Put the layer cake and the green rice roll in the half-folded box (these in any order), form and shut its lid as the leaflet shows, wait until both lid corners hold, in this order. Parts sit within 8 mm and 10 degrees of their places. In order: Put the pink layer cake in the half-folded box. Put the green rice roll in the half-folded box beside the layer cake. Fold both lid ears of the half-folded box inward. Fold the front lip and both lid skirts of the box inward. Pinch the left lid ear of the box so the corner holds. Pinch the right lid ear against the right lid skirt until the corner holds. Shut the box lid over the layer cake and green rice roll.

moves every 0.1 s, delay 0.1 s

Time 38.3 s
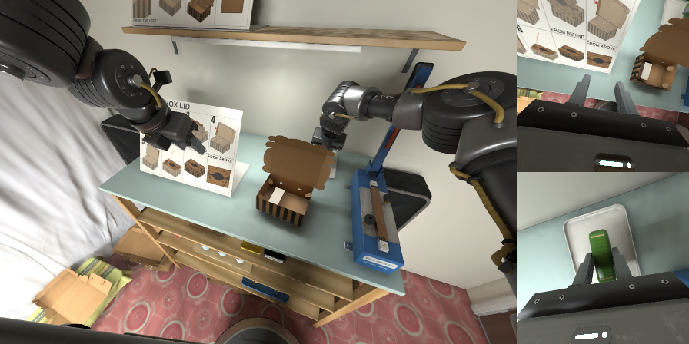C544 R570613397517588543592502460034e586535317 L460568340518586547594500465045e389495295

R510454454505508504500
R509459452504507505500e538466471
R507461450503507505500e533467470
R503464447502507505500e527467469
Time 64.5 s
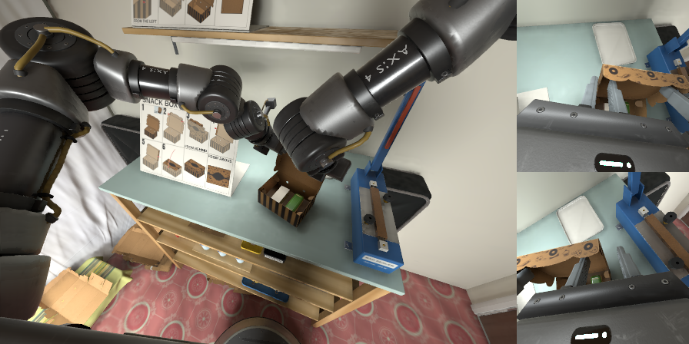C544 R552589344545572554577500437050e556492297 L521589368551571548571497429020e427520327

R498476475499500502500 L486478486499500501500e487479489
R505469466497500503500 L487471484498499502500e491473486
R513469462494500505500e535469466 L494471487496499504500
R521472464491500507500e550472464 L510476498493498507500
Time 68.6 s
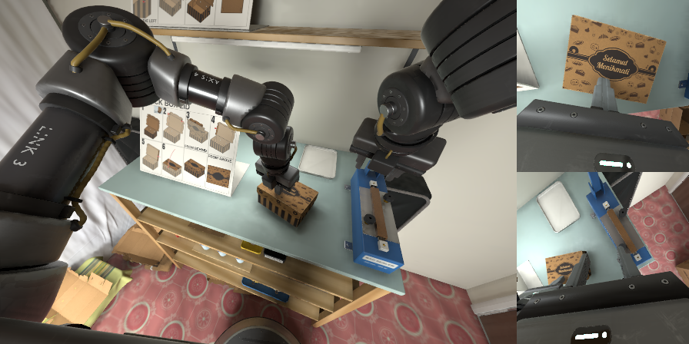C544 R564567319530588538578500437050e590474269 L517610338514598517577500437000e450518326

hold
hold
hold
hold
L496483501
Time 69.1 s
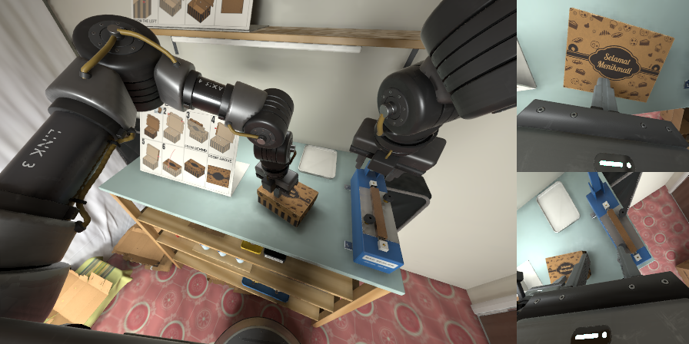C544 R564567319530588538578500437050e590474270 L517612338513598516577500437000e451520327

L491464502500500500540
L482449505500500500540e475464486
L475447507500500500540
L473452508500500500540
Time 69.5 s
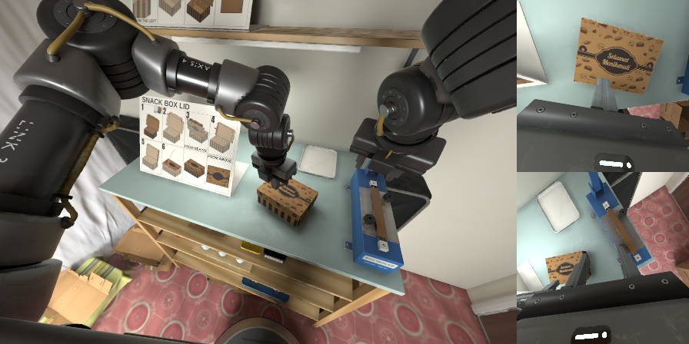C544 R564567319530588538578500437050e590474270 L513600339513598516577500437002e446512323

L476464507500500500540
L486480505499500500529
hold
hold
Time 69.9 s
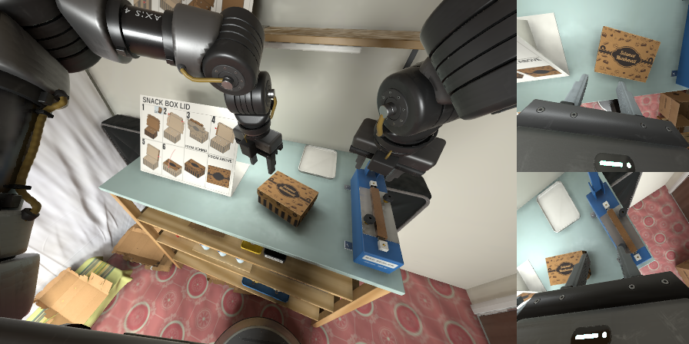C544 R564567319530588538578500437050e591474270 L504585342514598516577500437059e435503319

hold
hold
hold
L499500500
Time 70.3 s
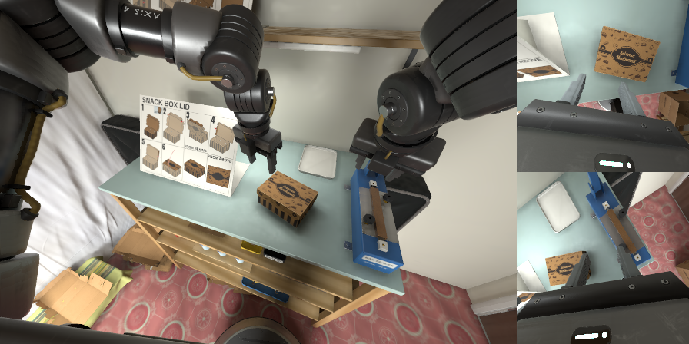C544 R564568319530588538578500437050e590474270 L504585342513598516577500437060e435503319

L499500499
hold
hold
hold
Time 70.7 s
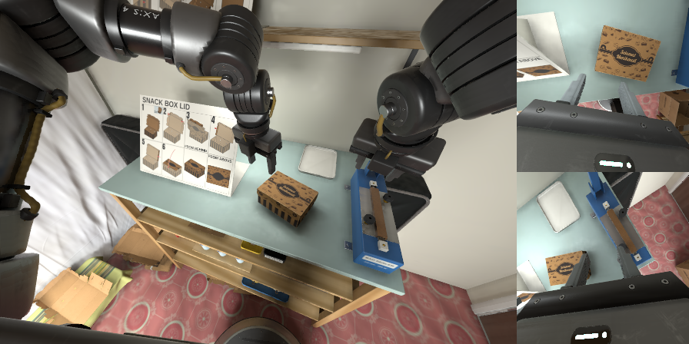C544 R564568319530588538578500437050e590474270 L504585342513598516577500437060e435503319

hold
hold
hold
hold
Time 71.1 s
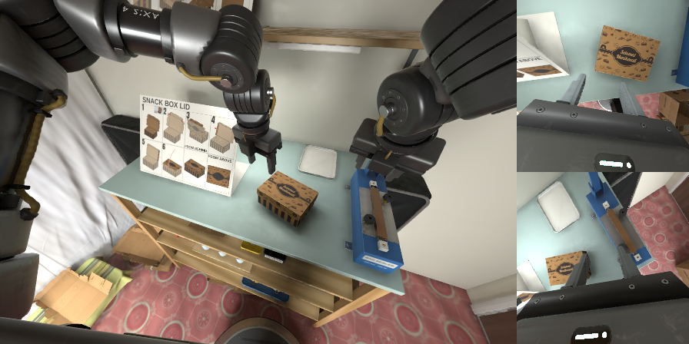C544 R564568319530588538578500437050e590474270 L504585342513598516577500437060e435503319

hold
hold
hold
hold
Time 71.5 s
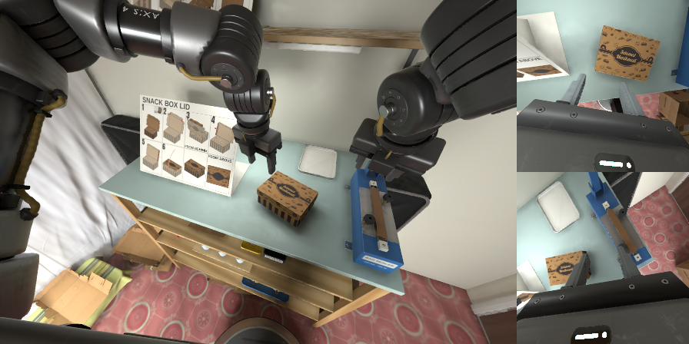C544 R564568319530588538578500437050e590474270 L504585342513598516577500437060e435503319

hold
hold
hold
hold
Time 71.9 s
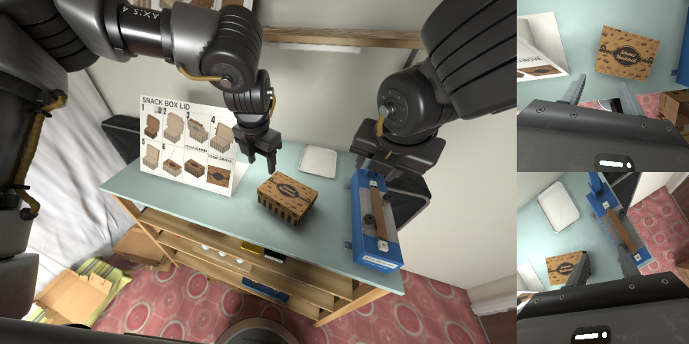C544 R564568319530588538578500437050e590474270 L504585342513598516577500437060e435503319

hold
hold
hold
hold
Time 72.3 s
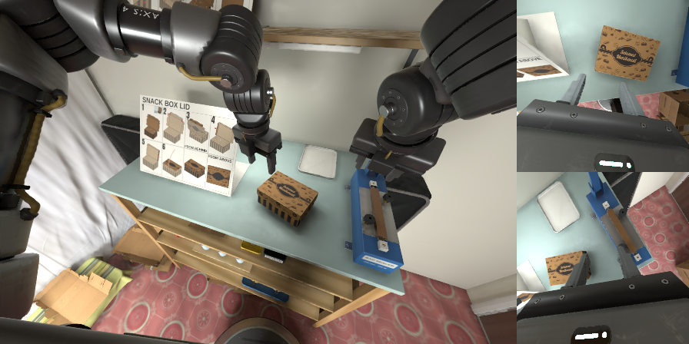C544 R564568319530588538578500437050e590474270 L504585342513598516577500437060e435503319

hold
hold
hold
hold
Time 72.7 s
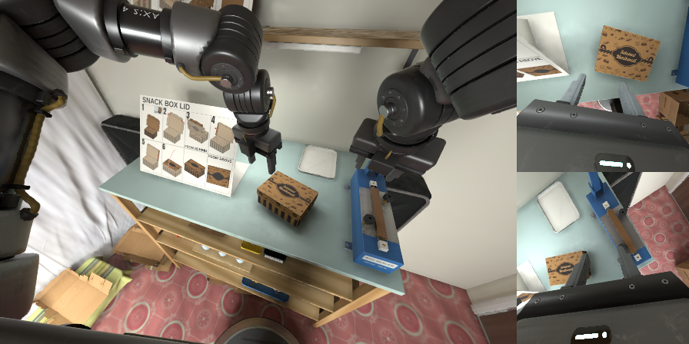C544 R564568319530588538578500437050e590474270 L504585342513598516577500437060e435503319

hold
hold
hold
hold
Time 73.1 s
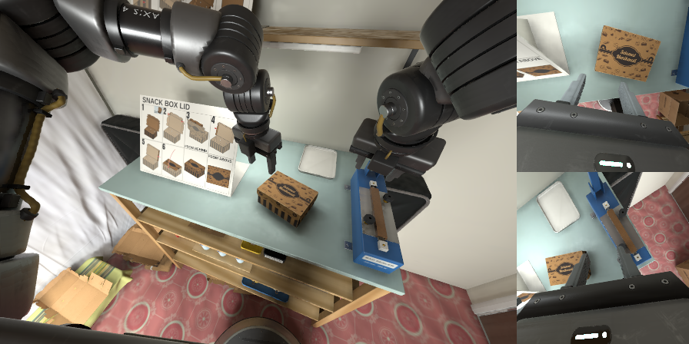C544 R564568319530588538578500437050e590474270 L504585342513598516577500437060e435503319

hold
hold
hold
hold
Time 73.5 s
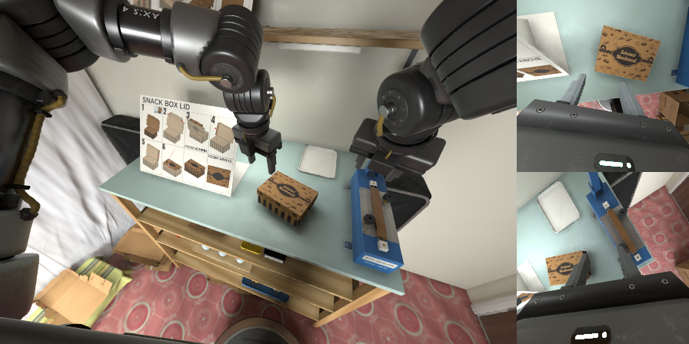C544 R564568319530588538578500437050e590474270 L504585342513598516577500437060e435503319

done
